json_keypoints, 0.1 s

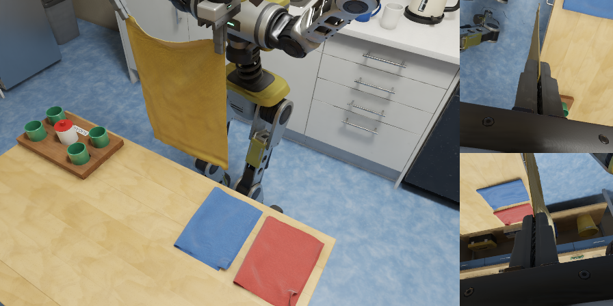R 348 -151 1258, -8 50 -86, -99 -16 0, 2. L 301 146 1248, 0 0 -100, 99 15 0, 2. Base. Camera 886 656 1691, -54 -44 -72, -64 77 1
{"right": {"points": [357.8, -210.9, 1361.4, 359.1, -149.5, 1257.7, 337.6, -152.9, 1257.7]}, "left": {"points": [301.0, 146.3, 1367.5, 311.4, 147.8, 1247.5, 289.7, 144.5, 1247.5]}, "base": [0.0, 0.0, 0.000]}

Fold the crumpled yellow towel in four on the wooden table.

{"right": {"points": [355.2, -215.5, 1342.4, 355.8, -154.4, 1238.7, 335.7, -157.5, 1238.7]}, "left": {"points": [298.1, 145.2, 1348.5, 307.7, 146.6, 1228.5, 287.5, 143.5, 1228.6]}, "base": [0.2, 0.0, 0.000]}
